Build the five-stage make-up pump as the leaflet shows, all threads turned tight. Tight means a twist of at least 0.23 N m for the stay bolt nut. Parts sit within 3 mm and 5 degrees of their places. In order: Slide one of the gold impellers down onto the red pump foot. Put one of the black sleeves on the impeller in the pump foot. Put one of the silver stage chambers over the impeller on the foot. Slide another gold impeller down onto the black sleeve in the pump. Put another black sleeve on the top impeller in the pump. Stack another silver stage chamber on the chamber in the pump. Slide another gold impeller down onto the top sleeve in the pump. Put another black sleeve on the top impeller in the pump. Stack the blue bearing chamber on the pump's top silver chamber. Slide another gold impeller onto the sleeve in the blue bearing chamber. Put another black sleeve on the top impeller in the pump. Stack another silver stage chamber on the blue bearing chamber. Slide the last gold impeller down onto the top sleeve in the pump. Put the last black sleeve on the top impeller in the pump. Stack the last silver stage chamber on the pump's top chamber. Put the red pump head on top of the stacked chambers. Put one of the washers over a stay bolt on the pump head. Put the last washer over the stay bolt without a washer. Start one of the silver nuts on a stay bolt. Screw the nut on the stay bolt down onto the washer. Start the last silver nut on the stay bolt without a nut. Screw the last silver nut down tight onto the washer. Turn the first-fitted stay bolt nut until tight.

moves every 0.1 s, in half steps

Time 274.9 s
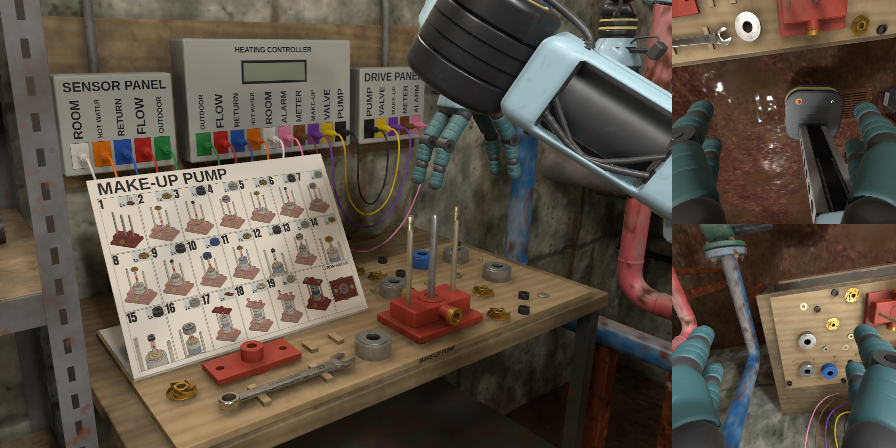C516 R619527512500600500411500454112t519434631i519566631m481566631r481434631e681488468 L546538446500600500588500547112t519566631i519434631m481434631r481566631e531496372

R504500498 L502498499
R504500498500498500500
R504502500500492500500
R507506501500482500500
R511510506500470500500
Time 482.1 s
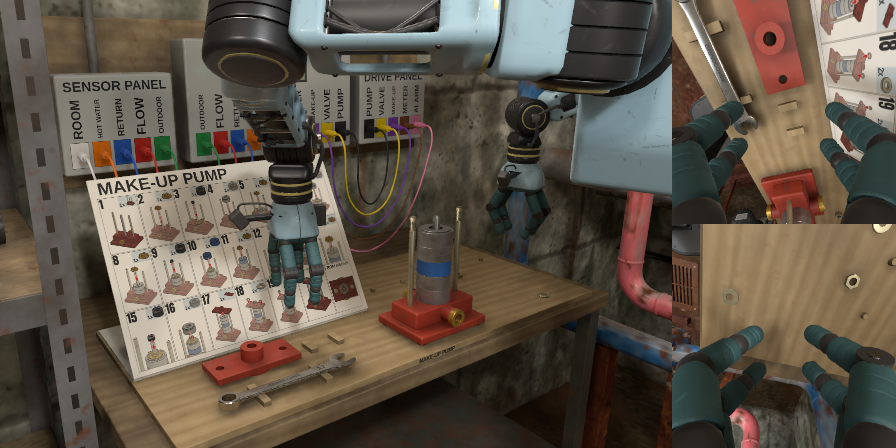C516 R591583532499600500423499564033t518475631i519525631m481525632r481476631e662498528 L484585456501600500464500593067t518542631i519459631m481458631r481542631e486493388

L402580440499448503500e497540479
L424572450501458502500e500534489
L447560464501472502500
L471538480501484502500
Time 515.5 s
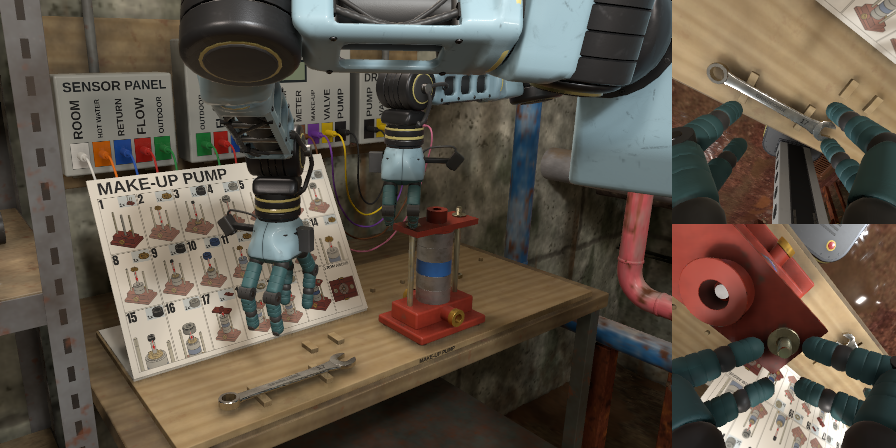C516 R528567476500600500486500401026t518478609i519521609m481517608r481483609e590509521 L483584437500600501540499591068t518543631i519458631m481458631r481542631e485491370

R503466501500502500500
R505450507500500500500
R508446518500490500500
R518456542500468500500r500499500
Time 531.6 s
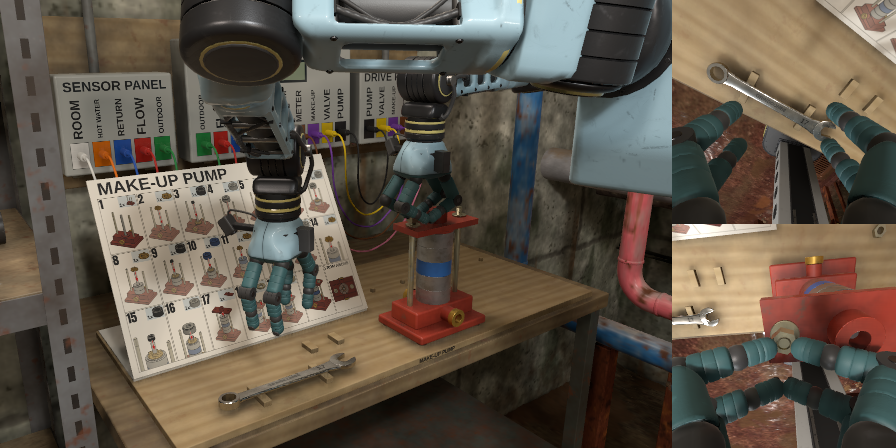C516 R535564472499600500586500551008t519488609i519513608m481506609r481493609e591505523 L483584437500600501540499591068t518543631i519458631m481458631r481542631e485491370

R478502494499654498500t500503498m500496497r500503497
R478502501500656500500t500504498i500495497r500504497
R478500505498656501500i500494497m500496497
R482502510500654500500i500493496m500495497r500505497
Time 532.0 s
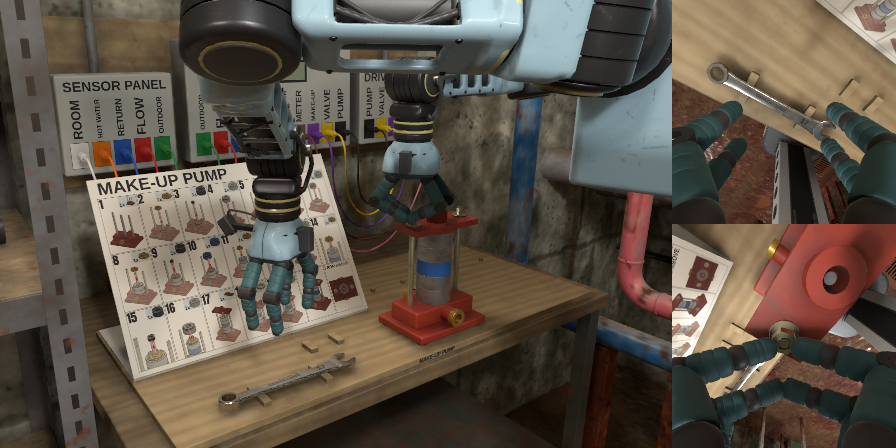C516 R531564471500600500594500466008t519488608i519513608m481505608r481493608e589507521 L483584437500600501540499591068t518543631i519458631m481458631r481542631e485491370

R485502515500654500500
R488502518500656500500t500505497i500492495m500494496r500506496
R494500520500656500500
R499500522500656500500t500506496i500491494m500493495r500507495
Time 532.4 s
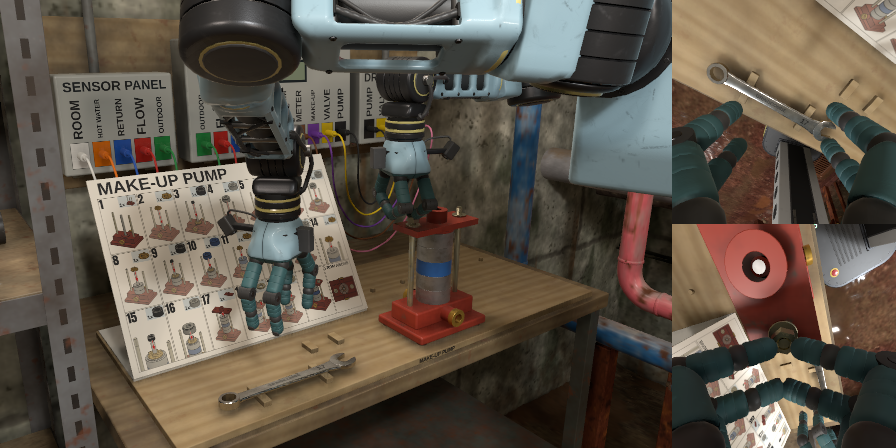C516 R528564475500600500522500402008t519488609i519512608m481505608r481494608e589510520 L483584437500600501540499591068t518543631i519458631m481458631r481542631e485491370

R504500524500656500500e514512507
R510500522500654500500
R512500517500624500500
R508500509501576502500
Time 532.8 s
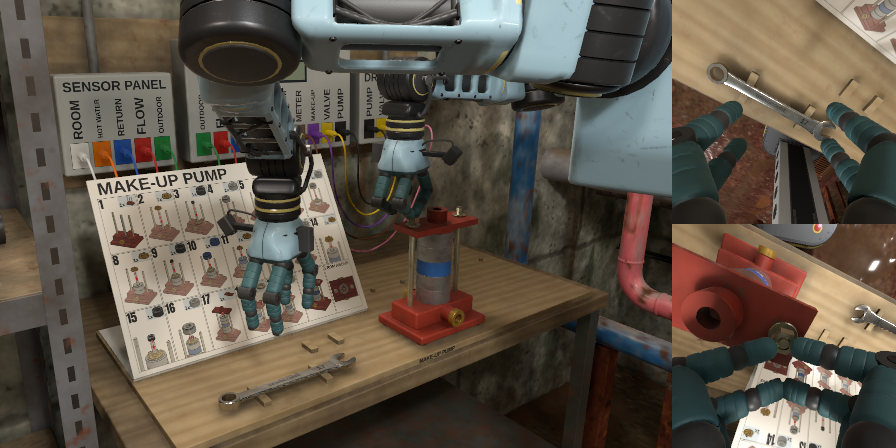C516 R528564478500600499444500417008t519488609i519512608m481505608r481494608e591512521 L483584437500600501540499591068t518543631i519458631m481458631r481542631e485491370

hold
hold
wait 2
Rt500505497i500493495m500495496r500505496
R501500497500490500500t500501499i500498499m500499499r500501499
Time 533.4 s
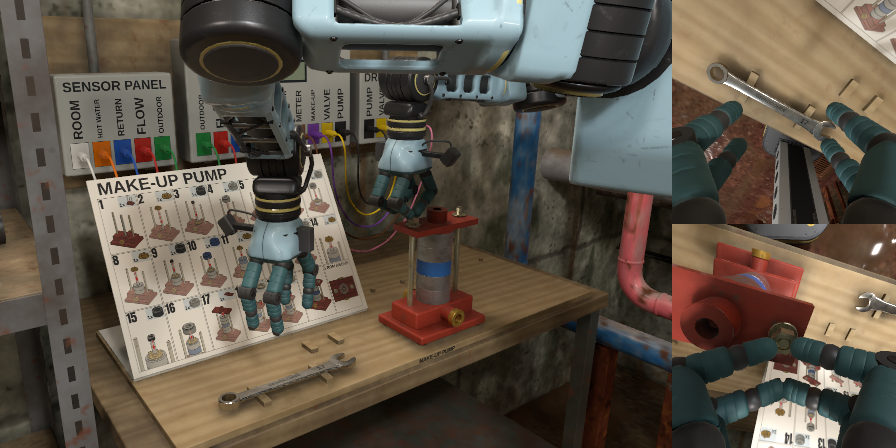C516 R529564478500600500438500422008t519488609i519512608m481505608r481494608e592513521 L483584437500600501540499591068t518543631i519458631m481458631r481542631e485491370

R499500492500448500500t500499500i500501500m500501500r500499500
R495500485500400500500t500496500i500504500m500503500r500497500
R495498478500364500500m500503500r500497500
R499498477501350502500i500501500
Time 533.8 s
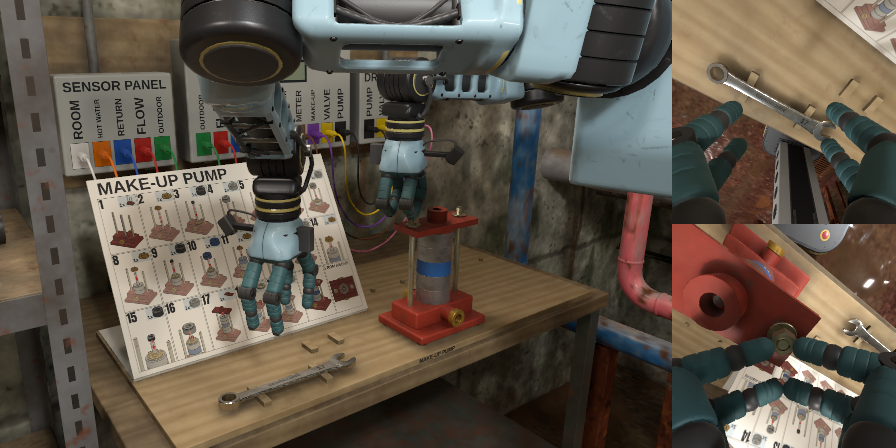C516 R528564477500600500477500403013t519485608i519515608m481507608r481491608e590511521 L483584437500600501540499591068t518543631i519458631m481458631r481542631e485491370

R505498476501346502500t500501500m500506500r500495500
R511498475501344502500m500506501r500496501
R516498478500344500500i500500501r500496501
R521500482500344500500m500503501
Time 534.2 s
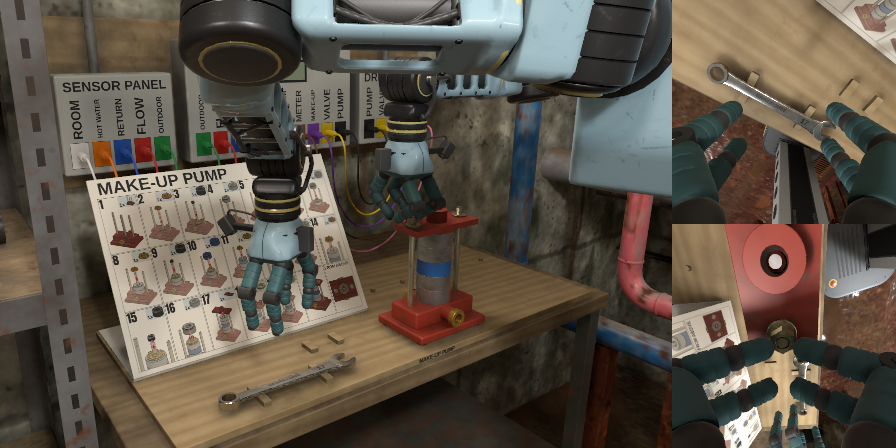C516 R529564472500600500561500421012t519486608i519514608m481513609r481487608e589509520 L483584437500600501540499591068t518543631i519458631m481458631r481542631e485491370

R523500488500344500500t500500501
R525500493501344502500
R528498499501344502500
R528498503501344502500
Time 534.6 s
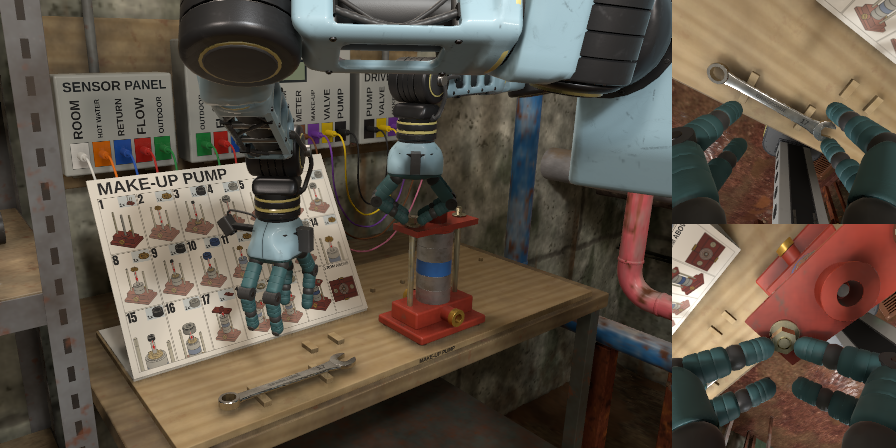C516 R532564471500600500600500499013t519486609i519515609m481514609r481486609e590506522 L483584437500600501540499591068t518543631i519458631m481458631r481542631e485491370

R527500508500344500500
R523500512500352500500
R516498511500394500500
hold
